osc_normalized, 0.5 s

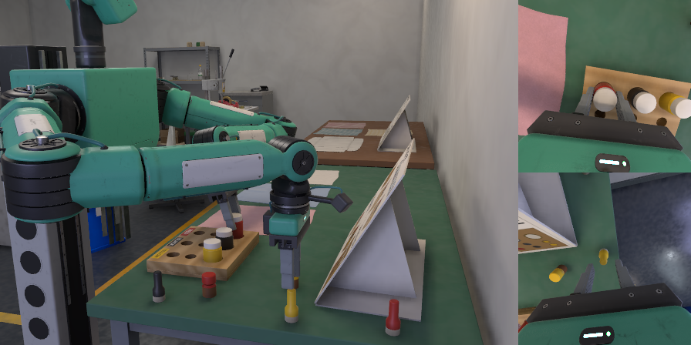R 629 -296 888, 1 0 -100, 0 -100 0, 40. L 413 22 864, 26 0 -97, -1 -100 0, 41. Base. Camera 803 -1066 1250, -28 94 -22, 96 28 -2

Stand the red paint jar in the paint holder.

[0.000, 0.000, 0.000, 0.000, 0.000, 0.000, 0.27, 0.005, -0.001, -0.068, 0.000, 0.000, 0.000, 0.35, 0.000, 0.000, 0.000]
